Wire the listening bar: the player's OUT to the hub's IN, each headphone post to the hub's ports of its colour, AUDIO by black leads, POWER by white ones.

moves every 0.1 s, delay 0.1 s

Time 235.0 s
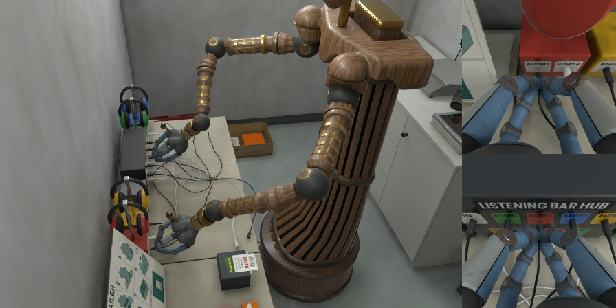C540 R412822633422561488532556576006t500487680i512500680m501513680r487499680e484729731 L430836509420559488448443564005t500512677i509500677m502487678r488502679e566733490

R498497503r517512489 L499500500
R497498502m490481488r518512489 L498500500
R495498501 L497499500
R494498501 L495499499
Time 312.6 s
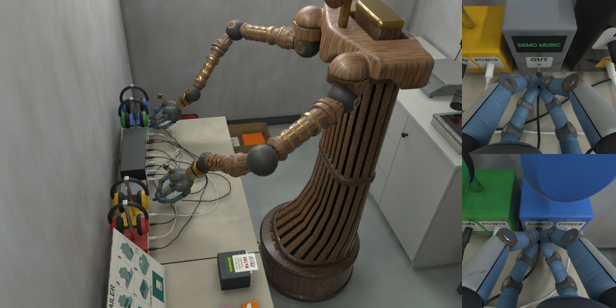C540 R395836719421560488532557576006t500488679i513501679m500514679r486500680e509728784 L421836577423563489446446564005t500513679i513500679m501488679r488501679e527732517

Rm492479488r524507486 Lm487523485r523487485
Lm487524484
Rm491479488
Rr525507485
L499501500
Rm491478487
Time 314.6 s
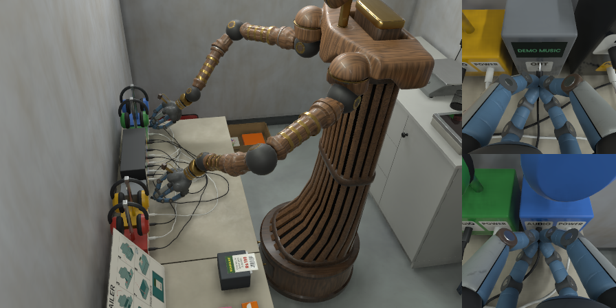C540 R396837719421560488531557576005t500488680i513500679m501513679r487499680e509728784 L419836577424563489446446564004t500513679i513500679m500489678r489499678e526731518

Rm490476485r529509481
Lr520488485
Rr529510481 Lr520489486
Li498500499
Rr530510480 Li497500499m488520486
Lr519489487
Rm489475484
Li496500498
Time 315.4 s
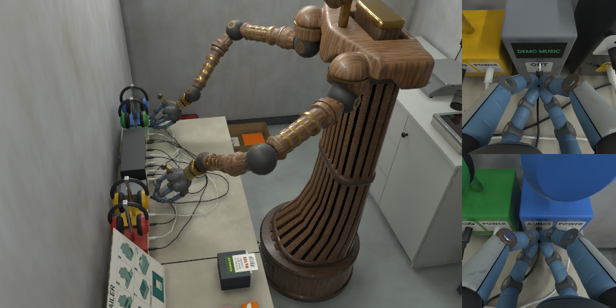C540 R396837719421560488531557576005t500488680i513500679m501513679r487499679e509728784 L419836577423563489446446564004t500513679i513500680m499489678r489499678e526731518

Lm489520486
Rr531510479
Rr531511479 Li496501498m489519487
hold
Li495501498r518490488
Rr531511478 Li495501497
Rm489474483r532511478
Rm488474483 Lt500498499
Li495501497m490518487
Li494501497
Lm490518488r517491489
Rr532512477
Rr533512477 Lt500497499
hold
Lt500497498i493502497
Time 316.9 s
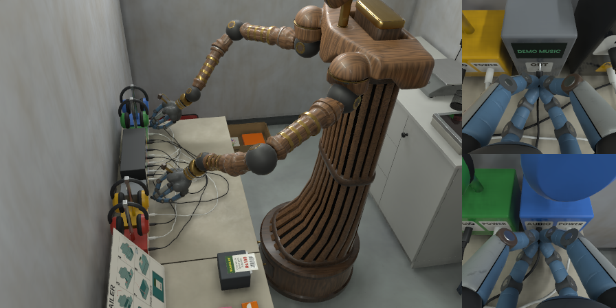C540 R396837719421560488531557576005t500488680i513500679m501513679r487499679e509728784 L419836577423563489446446564004t500513679i513500679m499489678r489499678e526731518

Rm488473482
Lt500497498m491518488
Rm487473482r533512476 Lr516492489
Rr534512476
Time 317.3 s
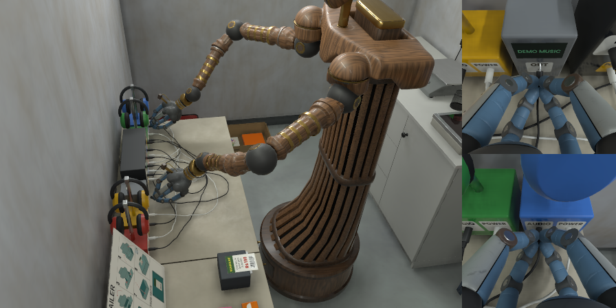C540 R396837719421560488531557576005t500488680i513500679m501513679r487499679e509728784 L419836577423563489446446564004t500512679i512500679m499489678r489499678e526731518

Li493502496m491517488
Lt500496498m491517489r516492490
Lm492517489
Rr534513475
Rm487472481 Li493503496r516493490
L500501500
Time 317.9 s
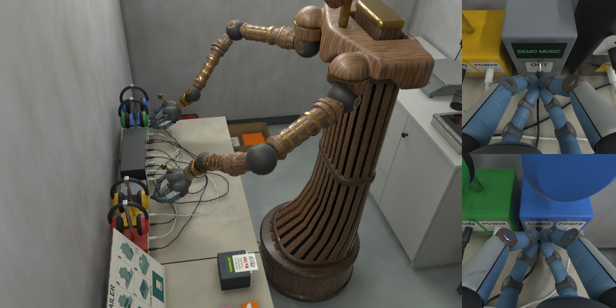C540 R396837719421560488531557576005t500488680i513500679m501513679r487499679e509728784 L419836577423563489446445564004t500512679i512499679m499489678r489499678e526732518

Rr535513475 L504501500
L508500501
L508500501t500499500i498500499m493516490
Rr535513474 L506500501i500499500r516493491
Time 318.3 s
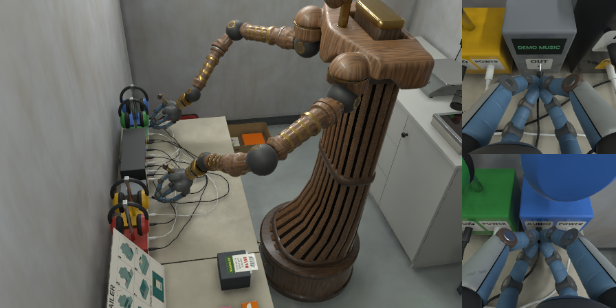C540 R396837719421560488532557576005t500488680i513500679m501513679r487499679e509728784 L421836577423563489446445564004t500512679i511501679m499489678r489499678e527732517

Lt500499500
Rm486472480
Lt500499499r515493491
hold
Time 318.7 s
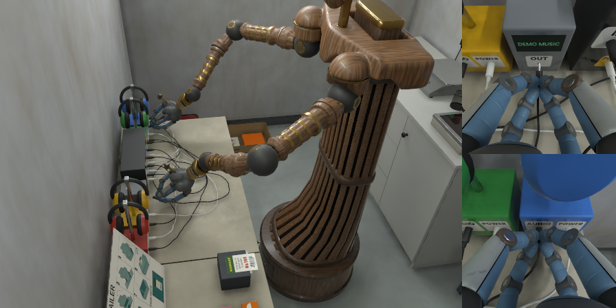C540 R395837719421560488532557576005t500488680i513500679m501513679r487499679e509728784 L422836577423563489446446564004t500513680i513500679m500489678r490500679e527732517

Rm486471480r536514473 Lr514493491
hold
L501500499m493515491
hold
Lr513493492
Rm485471480
Rr537514473
Lr512494492
hold
Rr537515472
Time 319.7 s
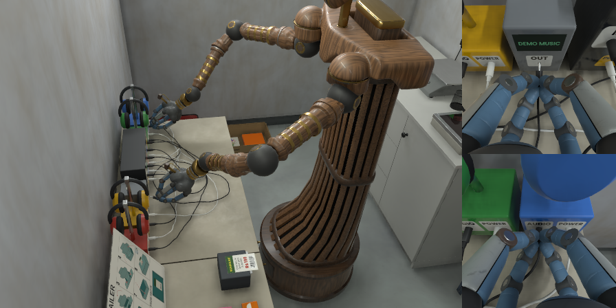C540 R395837719421560488531557576005t500488680i513500679m501513679r487499679e509728784 L422836577423563489446446564004t500513679i513500679m500489678r490500679e527732517

Rm485470479 Lm494514492
hold
Lm494513492r512493493
Lr511493493
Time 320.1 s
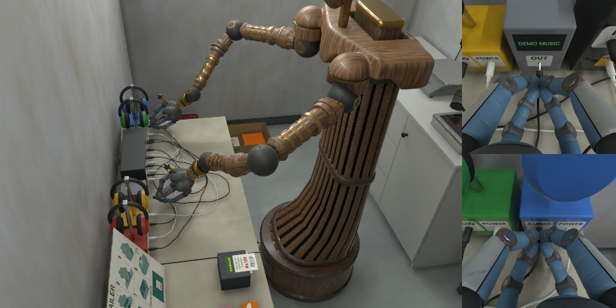C540 R396837719421560488531557576005t500488680i513500679m501513679r487499679e509728784 L422836577423563489446446564004t500513679i513500679m500490678r489500678e527732517

hold
Rm484469479 Lm494512492
hold
hold
Rr537515471 Lm494512493
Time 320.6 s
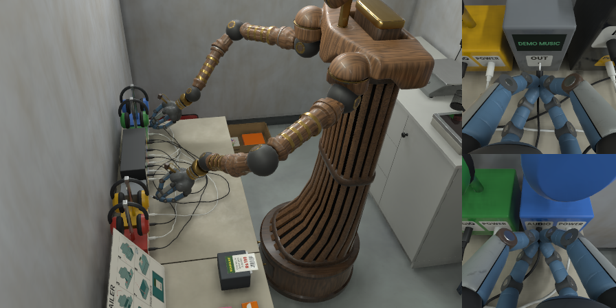C540 R396837719421560488531557576005t500488680i513500679m501513679r487499679e509728784 L422836577423563489446446564004t500513679i513500679m500489678r489500678e527732517

Rm484469478 Lm494511493
Lr510493494
hold
Rr537516471 Lm495511493
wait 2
Rm484468477
Lm495510494
Lr509493495
hold
Rr538516470 Lr509494495
hold
Rm483468476
Lr508494495
Lm496510495
L501500500500500499500m496509495
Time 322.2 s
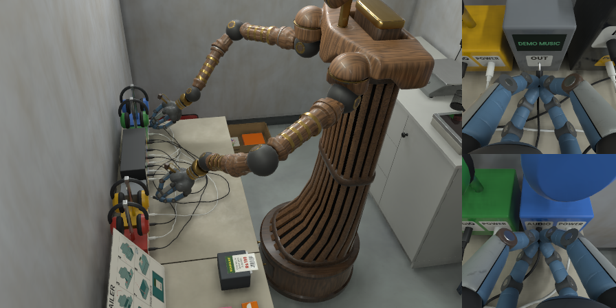C540 R395837719421560488532557576005t500488680i513500679m501513679r487499679e509728784 L422836577423563489446446564005t500513679i513500679m499489678r489500678e527732517

Rm483467476r538517470 L509499502501500493500
L517499505502500487500
L521499506503500485500
L522500505503499484500
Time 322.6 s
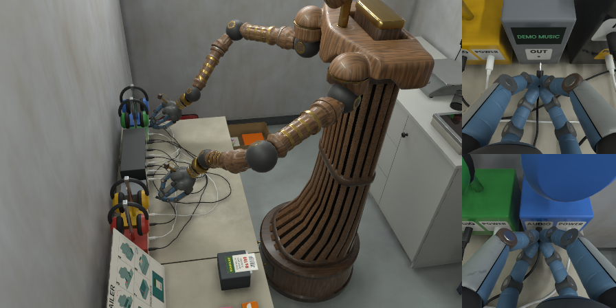C540 R396837719421560488532557576005t500488680i513500679m501513679r487499679e509728784 L425836578428569489442449563004t500513679i513500679m500489679r489500678e526726517

Rr538517469 L522502504503499483500
L521504505503500483500r507495496
Rm483467475 L518509504503500483500m496508495
L514514503503500484500
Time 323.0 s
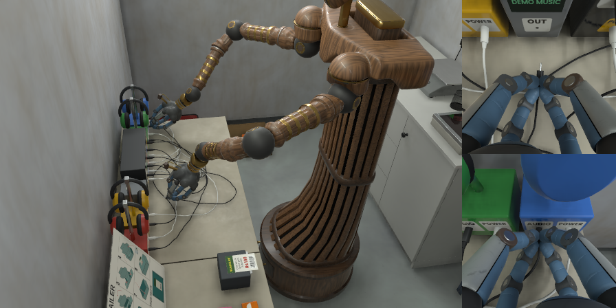C540 R395837719421560488531557576005t500488680i513500679m501513679r487499679e509728784 L436838581448585492430463561004t500513679i513500679m500489679r489500679e523714520

L508514501502500490500
L503510500m497508495
Rm482467475
Rr538518469
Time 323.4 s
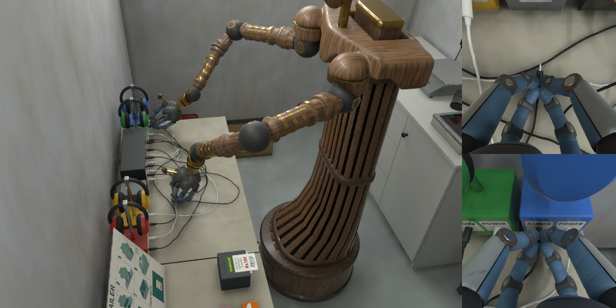C540 R395837719421560488532557576005t500488680i513500679m501513679r487499679e509728784 L440843582462592494425472560005t500513679i513500679m500489678r489500678e520712524

Lm497507495r506496496
Lm497507496
Rm482466475 Lm498506496r505496497
Lt500505499i505500499m498499496r498497497
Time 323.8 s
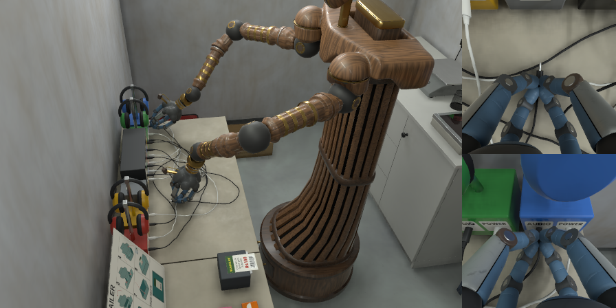C540 R395837719421560488531557576005t500488680i513500679m501513679r487499679e509728784 L441843582462592494425472560005t500513679i513500679m500489678r489500678e520713524

L499500499t500510500i510500500m498492497r490497498
Rm482466474 L498499499t500513500i513500500m498486498r484497498
L497498499m498485499r484498499
L498498499500500501500m501489503r490502502
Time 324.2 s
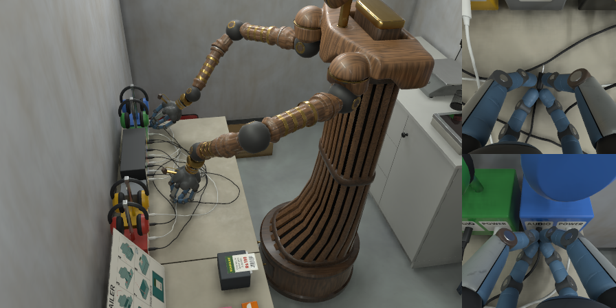C540 R395837719421560488532557576005t500488680i513500679m501513679r487499679e509728784 L440843582462592494425472560015t500520679i519500679m499485675r484498676e520713524

L499499499499500503500m502495504r496504504
L500499499499500506500
Rr538519469 L502498500498500509500
L505497500498500513500m500502500r502500500
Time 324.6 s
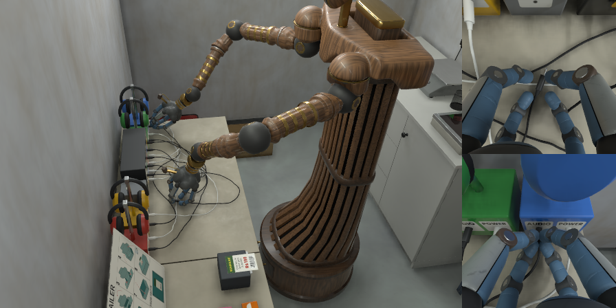C540 R395837719421560488531557576005t500488680i513500679m501513679r487499679e509728784 L439843581457590494426470561035t500527679i526500679m500472678r472500679e521713523

L507497501498500515500
L507498502497500516500m500501500
Rm481465473 L507500502497500516500
L506501501498500512500
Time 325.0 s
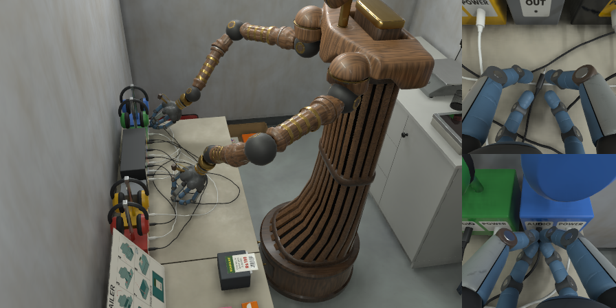C540 R395837719421560488531557576005t500488680i513500679m501513679r487500679e509728784 L441841582442581491433459561034t500527679i527500679m500473678r473500679e526722517

L503500501499500506500
L501500499500500502500
hold
hold
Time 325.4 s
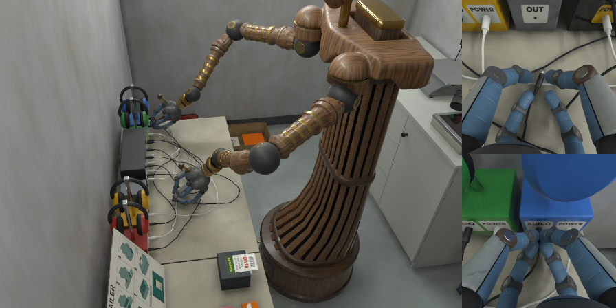C540 R395837719421560488532557576005t500488680i513500679m500513679r487499679e509728784 L442841582431572490439451562034t500527679i527500679m500473679r473500679e529728515

L497502497500508500500t500495500i495500500m500505500r505500500
L494504495500516500500
L497507495500518500500t500495500i494500500m500505500r505500500
L500508497500515500500t500495500i494500500m500505500r505500500
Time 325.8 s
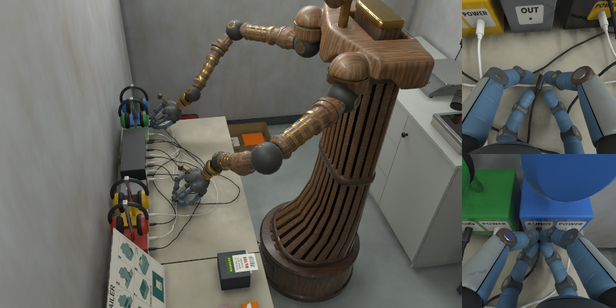C540 R395837719421560488531557576005t500488680i513500679m500513679r487499679e509728784 L441841582431572495444451567029t500524679i525500679m500475679r475500679e530726513

Rm481464472r538520468 L502506498500509500500t500495500i494500500m500505500r505500500
L502504499t500495500i494500499m500504500r505499500
L502504500t500495500i494500499m499504500r504499500
L502503500t500495500i495500500m499504501r504499501
